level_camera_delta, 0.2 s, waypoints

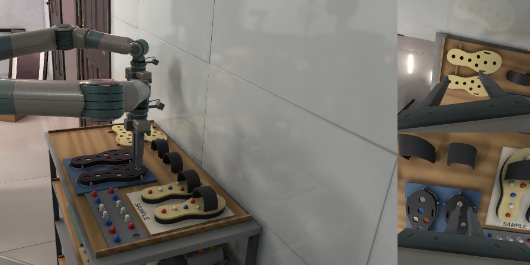R -172 647 1294, 0 100 1, 44 0 -90, 22. L -230 591 1720, 0 100 0, 71 0 -70, 90. Base. Camera 726, 3 38 93, 100 -7 0

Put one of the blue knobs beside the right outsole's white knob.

R500491439500500500500 L500500500500500500500 B500500500
